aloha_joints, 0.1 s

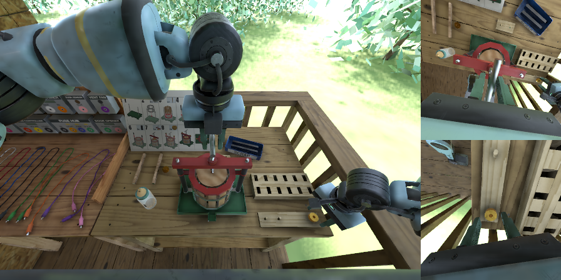R joints 104 77 -106 126 -112 68 -54, 353 -358 48, 0 0 -100, 95 32 0, 45. L joints 133 13 -88 99 -77 93 -94, 444 -5 309, 0 0 -100, 0 -100 0, 26. Torso joints 364. Base. Head 0 48. Camera 208 0 588, 67 0 -75, 0 -100 0
[2.328, 0.230, -1.541, 1.721, -1.337, 1.616, -1.642, 0.23, 1.818, 1.343, -1.842, 2.204, -1.959, 1.180, -0.949, 0.41, 0.364, 0.000, 0.000, 0.000, -0.001, 0.843]

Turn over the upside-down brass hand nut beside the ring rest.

[2.330, 0.229, -1.540, 1.720, -1.334, 1.618, -1.642, 0.23, 1.817, 1.343, -1.842, 2.204, -1.960, 1.180, -0.949, 0.41, 0.363, 0.000, 0.000, 0.000, -0.001, 0.843]
